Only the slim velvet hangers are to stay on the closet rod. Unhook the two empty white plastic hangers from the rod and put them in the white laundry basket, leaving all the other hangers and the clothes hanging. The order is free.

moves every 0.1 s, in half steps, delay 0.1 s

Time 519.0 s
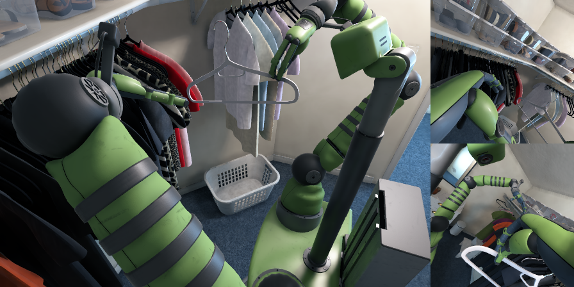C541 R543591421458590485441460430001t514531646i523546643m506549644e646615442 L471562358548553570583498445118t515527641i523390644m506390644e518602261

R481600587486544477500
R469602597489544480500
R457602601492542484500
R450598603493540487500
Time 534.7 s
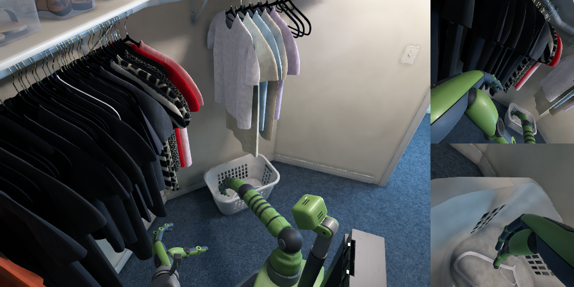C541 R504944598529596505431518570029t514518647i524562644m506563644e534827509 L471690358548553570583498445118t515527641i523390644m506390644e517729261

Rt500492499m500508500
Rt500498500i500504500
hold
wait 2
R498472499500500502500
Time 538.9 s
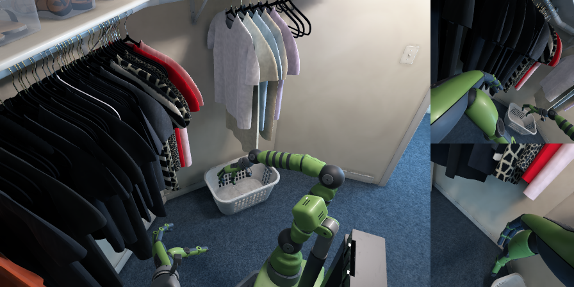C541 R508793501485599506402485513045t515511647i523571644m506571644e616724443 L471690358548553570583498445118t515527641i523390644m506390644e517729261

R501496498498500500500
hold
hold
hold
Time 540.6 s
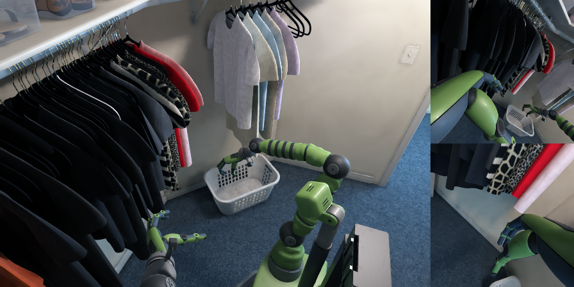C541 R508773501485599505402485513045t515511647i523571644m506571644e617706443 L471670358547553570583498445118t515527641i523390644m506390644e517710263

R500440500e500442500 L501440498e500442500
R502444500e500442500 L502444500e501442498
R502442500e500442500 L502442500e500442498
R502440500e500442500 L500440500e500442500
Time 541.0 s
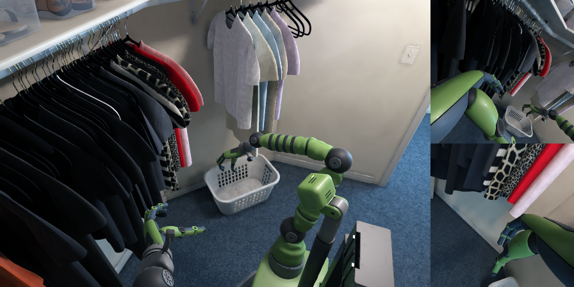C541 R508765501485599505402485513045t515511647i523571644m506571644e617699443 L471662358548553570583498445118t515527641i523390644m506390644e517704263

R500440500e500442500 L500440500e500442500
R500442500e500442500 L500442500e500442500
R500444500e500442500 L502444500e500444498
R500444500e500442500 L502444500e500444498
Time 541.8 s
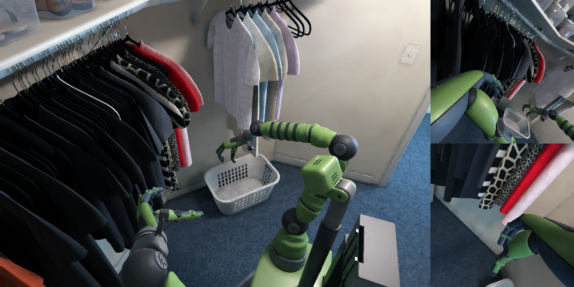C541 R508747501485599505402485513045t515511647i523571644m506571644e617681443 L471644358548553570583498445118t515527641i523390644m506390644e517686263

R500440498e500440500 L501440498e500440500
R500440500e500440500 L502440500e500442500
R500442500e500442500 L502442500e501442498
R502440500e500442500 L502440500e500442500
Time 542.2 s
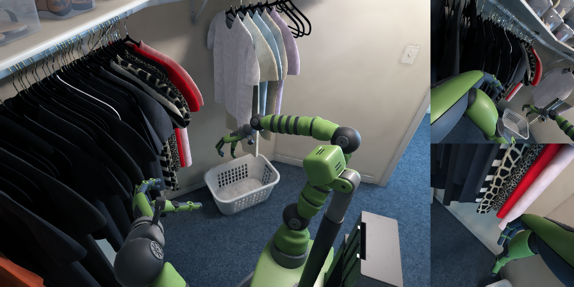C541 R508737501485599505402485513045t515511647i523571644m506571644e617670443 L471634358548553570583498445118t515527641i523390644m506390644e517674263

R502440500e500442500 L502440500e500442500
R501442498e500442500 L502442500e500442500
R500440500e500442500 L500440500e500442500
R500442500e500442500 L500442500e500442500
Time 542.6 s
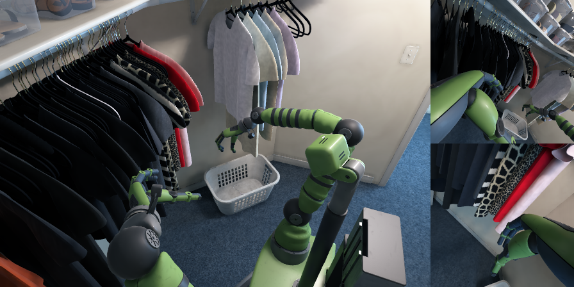C541 R508728501485599505402485513045t515511647i523571644m506571644e617661443 L471625358548553570583498445118t515527641i523390644m506390644e517666263

R500440500e500442500 L500440500e500442500
R502440500e500442500 L502440500e500442500
R502440500e500442500 L502440500e500442500
R502440500e500442500 L502440500e500442500
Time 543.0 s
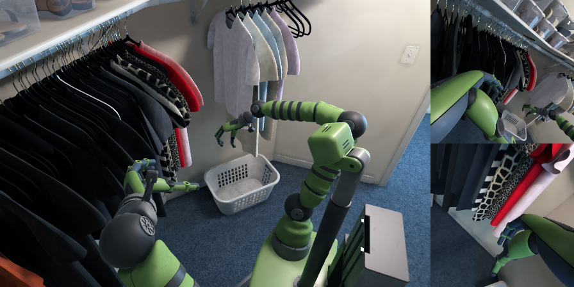C541 R508719501485599505402485513045t515511647i523571644m506571644e617652443 L471616358547553570583498445118t515527641i523390644m506390644e517657263

R500442500e500442500 L502442500e500442498
R500442500e500442500 L502442500e500442500
R500444500e500442500 L500444498e501444498
R500442500e500442500 L500442498e500442500
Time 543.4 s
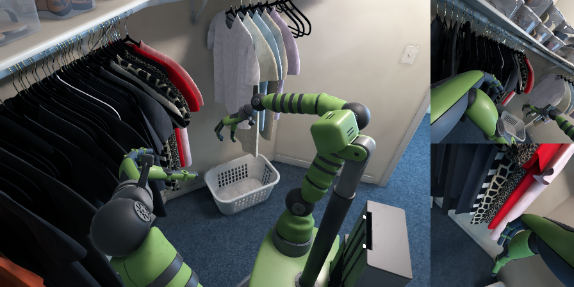C541 R508711501485599505402485513045t515511647i523571644m506571644e617643443 L471607358547553570583498445118t515527641i523390644m506390644e517648263

R502442500e500442500 L500442500e500442500
R502440500e500442500 L502440500e500442500
R502440500e500442500 L502442500e500442500
R502444500e500442500 L502444500e501444498
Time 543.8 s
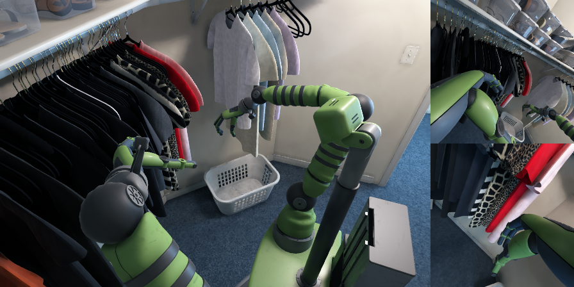C541 R508702501485599505402485513045t515511647i523571644m506571644e617634443 L471598358548553570583498445118t515527641i523390644m506390644e517639263

R500450500e499442502 L502450500e500446494
R500458498e499444502 L502456500e501450489
R500466498e499456502 L502466500e502460491
R500476498e500470502 L500476500e501472496
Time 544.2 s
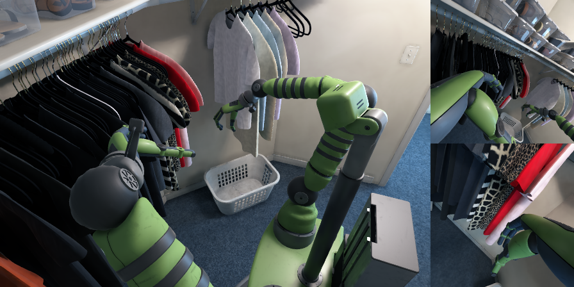C541 R508695501485599505402485513045t515511647i523571644m506571644e617628444 L471592358548553570583498445118t515527641i523390644m506390644e517633262

R502484500e500484500
hold
L502496500
hold
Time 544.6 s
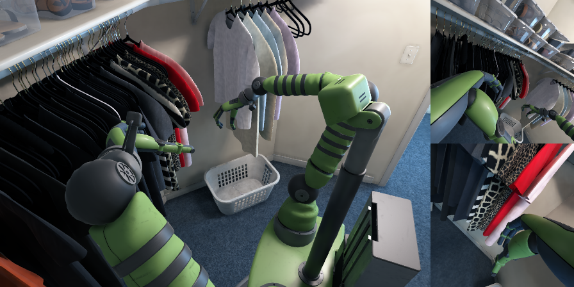C541 R508693501485599505402485513045t515511647i523571644m506571644e617624444 L471590358547553570583498445118t515527641i523390644m506390644e517629261

R500498500
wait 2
R500496500 L502496500
R502486500e500490500 L502486500e499488502
R502470500e500474500 L502470500e500472500
R502452500e502456500 L502452500e499454502
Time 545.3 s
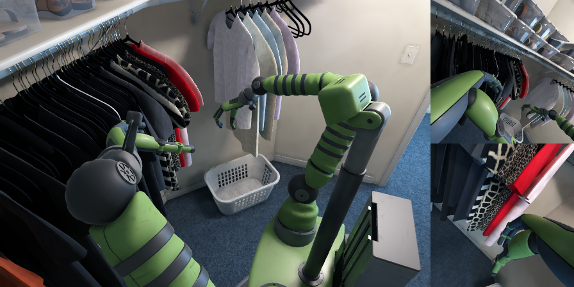C541 R508692501485599505402485513045t515511647i523571644m506571644e617623444 L471589358548553570583498445118t515527641i523390644m506390644e517628261

R502436500e502446500 L500434500e500440506
R500428500e501440498 L500428500e498436509
R500432500e500440498 L500430500e500436506
R500434500e500440498 L502434500e499438504
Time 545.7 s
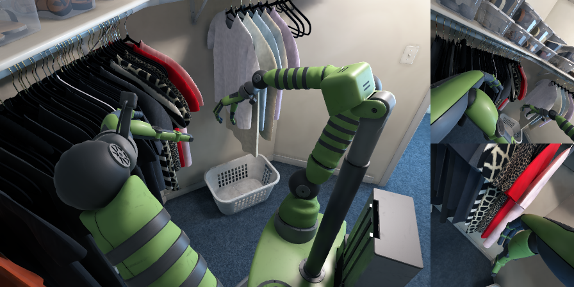C541 R508684501485599505402485513045t515511647i523571644m506571644e617616444 L471581358547553570583498445118t515527641i523390644m506390644e517621262

R501440498e500442500 L501440498e500442500
R502440500e500442500 L501442498e500442500
R502442500e500442500 L502442500e500442500
R502442500e500442500 L502442500e500442500
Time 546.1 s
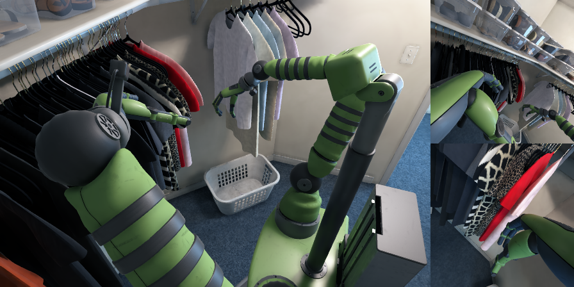C541 R508674501485599505402485513045t515511647i523571644m506571644e617605443 L471570358548553570583498445118t515527641i523390644m506390644e517610263

R500448500e499442502 L502448500e501444496
R500462500e499448502 L502460500e501454489
hold
hold
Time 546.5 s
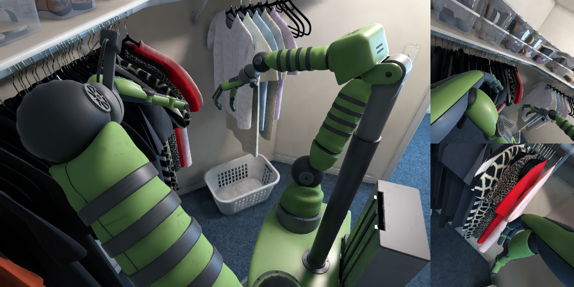C541 R508666501485599505402485513045t515511647i523571644m506571644e617597444 L471563358548553570583498445118t515527641i523390644m506390644e517602261

hold
L500498500
hold
hold
R496480483500494502500t500504500i500495500m500495500
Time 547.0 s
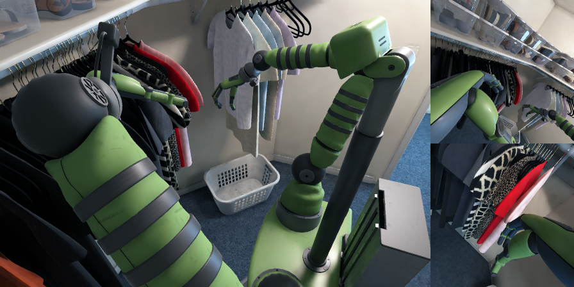C541 R508666501485599505402485513045t515511647i523571644m506571644e617596444 L471562358548553570583498445118t515527641i523390644m506390644e517602261

R489460466501486504500t500510500i500490500m500489500
R477434440504476507500t500511500i500488500m500488500
R465414424504468507500t500511500i500490500m500490500
R450402416504464509500t500505500i500497499m500498499
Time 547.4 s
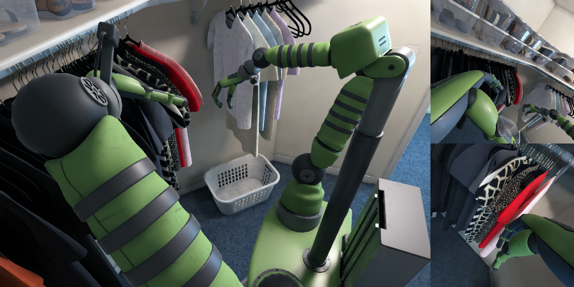C541 R505658494482598504402482503022t515522647i523559644m506559644e619597443 L471562358548553570583498445118t515527641i523390644m506390644e517602261

R441396414504462509500t500501500i500499500m500498500
R431396414502460510500t500501500i500499500
R425396416503460512500t501510500i499493498m500496499
R418398420503460512500t500501500i500499500m500499500
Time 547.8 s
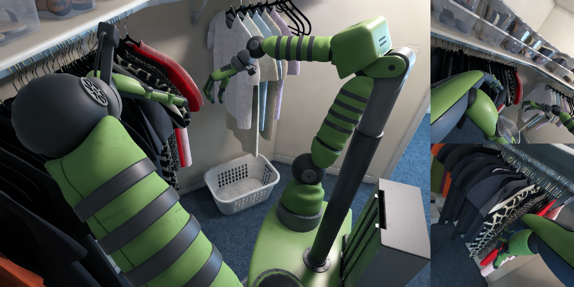C541 R495642481477597502404477482016t515526647i523556643m506557643e617597447 L471562358547553570583498445118t515527641i523390644m506390644e517602261

R415400422505462511500t500505500i500497499m500498499
R409402424505462511500t500497500i501502502m500501501
R407404424505464511500i500501501
R401408426505464511500
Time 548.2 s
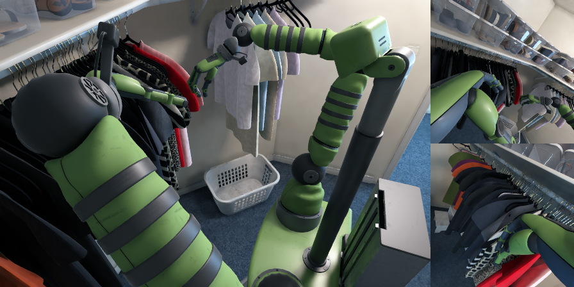C541 R481627469471596500411473463013t515527647i523556644m506556644e607595451 L471562358547553570583498445118t515527641i523390644m506390644e517602261

R399412426503464512500
R393418428505462511500
R389424429503462512500
R385430430505462513500
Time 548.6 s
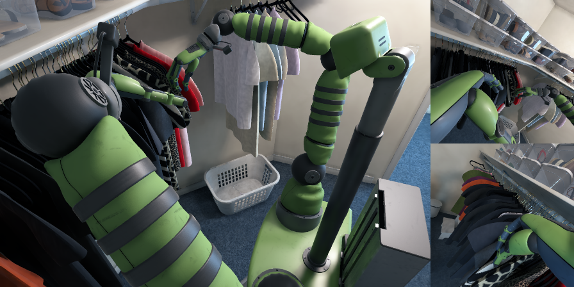C541 R464614457466594496422470446015t515527647i523556644m506556644e590592454 L471562358547553570583498445118t515527641i523390644m506390644e517602261

R380438431504464516500
R376446432504464516500
R372456435504464516500 L504498499
R370466436504464516500
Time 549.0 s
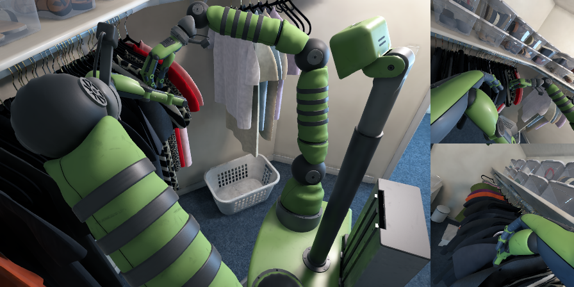C541 R445605447461592491436466431015t515527647i523556644m506556644e568592454 L471562358547553570583498445118t515527641i523390644m506390644e517602261

R368474436504464517500
R369480438504464517500
R372486441504466517500
R388492450504470516500
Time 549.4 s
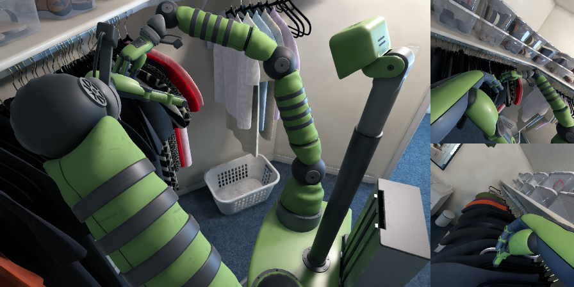C541 R427602438457589486451463421015t515527647i523556644m506556644e550596453 L471562358547553570583498445118t515527641i523390644m506390644e517602261

R409496459503476514500
R444498475
hold
hold
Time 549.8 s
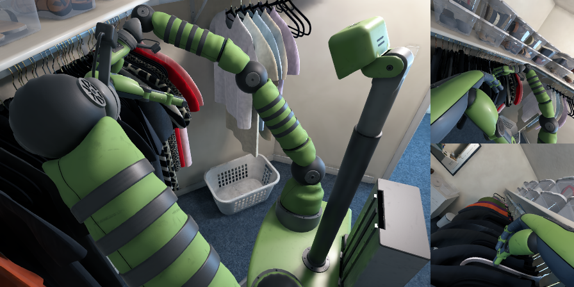C541 R412601431453586482464462415015t515527647i523556644m506556644e526606449 L471562358548553570583498445118t515527641i523390644m506390644e517602261

hold
hold
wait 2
R504498499
R506498499
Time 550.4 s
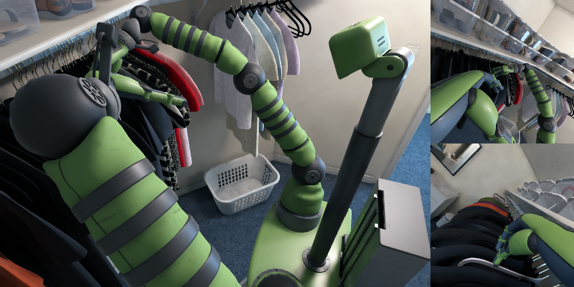C541 R412601431453586481464462415015t515527647i523556644m506556644e526607449 L471562358548553570583498445118t515527641i523390644m506390644e517602261

R508498498
hold
hold
hold
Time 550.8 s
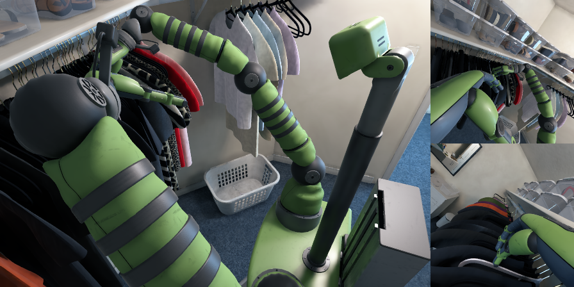C541 R412601431453586481464462415015t515527647i523556644m506556644e527606449 L471562358548553570583498445118t515527641i523390644m506390644e517602261

hold
R496512501
R490526502498500500500
R486536503
R487538505
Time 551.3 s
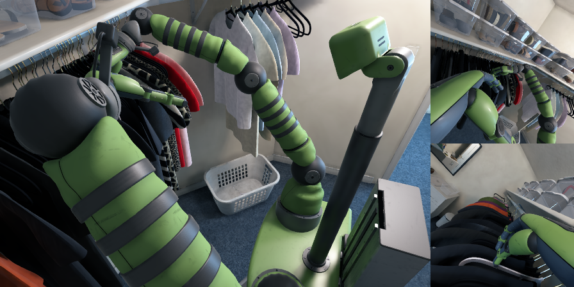C541 R411604431453586481464462415015t515527647i523556644m506556644e527606450 L471562358548553570583498445118t515527641i523390644m506390644e517602261

R489536505
R491534506
R493524506
hold
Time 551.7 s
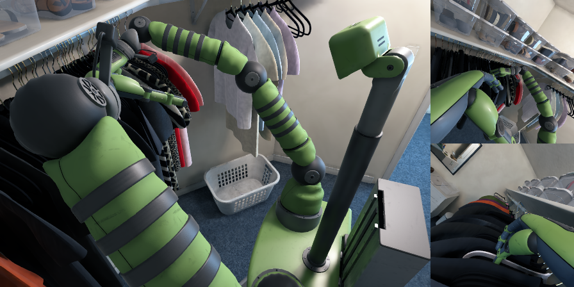C541 R409610431453586481464461415015t515527647i523556644m506556644e527606451 L471562358548553570583498445118t515527641i523390644m506390644e517602261

R500504502
hold
hold
hold
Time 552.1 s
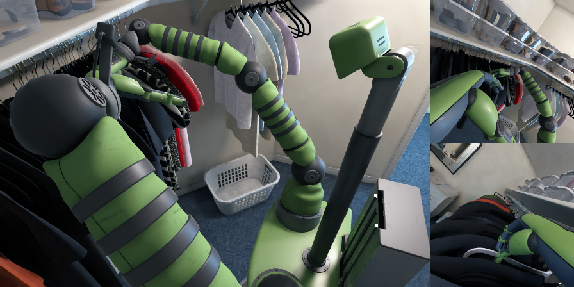C541 R408610432453586481464461415015t515527647i523556644m506556644e527606452 L471562358548553570583498445118t515527641i523390644m506390644e517602261

hold
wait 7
Rt500504499i500495500m500495500
hold
Ri500495500m500495500
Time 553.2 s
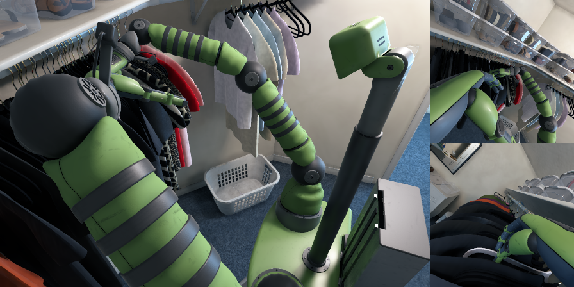C541 R408610432453586481464461415009t515529646i523553644m506553644e527606452 L471562358548553570583498445118t515527641i523390644m506390644e517602261

Rt499500500i500495500m500499500
Ri500495500
Ri500494500
Rt500506500i499498499m500497499
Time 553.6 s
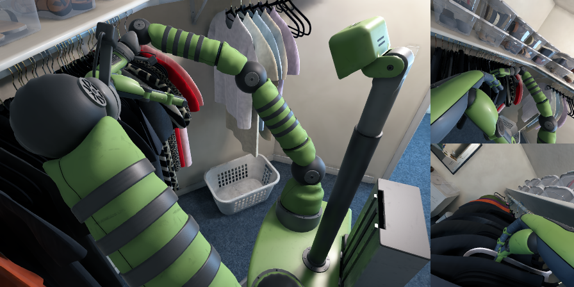C541 R408610432453586481464461415006t515529646i523548645m506552644e527606452 L471562358548553570583498445118t515527641i523390644m506390644e517602261

Rt501515499i498494496m500495498
Rt502524498i497490494m500492497
Rt502524497i497488493m500493496
Rt502523497i497487494m499492496
